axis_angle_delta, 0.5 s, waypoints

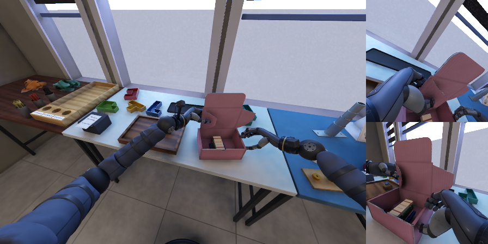R 554 -266 85, 11 68 -72, 93 19 31, 44, tips 15 17 124, 21 76 125, 4 76 126, -13 77 122, -27 79 109. L 629 -84 162, 8 -94 -34, -100 -8 0, 23, tips 15 -24 124, 22 -62 125, 4 -61 125, -12 -63 121, -27 -63 110. Base. Head 4 41. Camera 133 5 557, 76 5 -65, 6 -100 0

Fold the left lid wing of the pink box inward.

right position: 0.0 -0.7 1.7; rotation: -0.41 0.91 -0.08 0.9; gripper: 4.2; thumb: 0.1 0.0 0.0; index: -0.1 -0.3 0.0; middle: 0.0 0.0 0.0; ring: 0.0 0.0 0.0; little: 0.0 0.0 0.0
left position: -2.4 6.6 -0.6; rotation: 0.89 -0.45 -0.11 5.7; gripper: 5.0; thumb: 0.0 1.1 0.0; index: -0.1 -1.5 0.0; middle: 0.0 -1.5 0.0; ring: 0.0 -1.4 0.0; little: 0.0 -1.7 -0.1
base: 0.0 0.0 0.0
head: 0.1 0.0
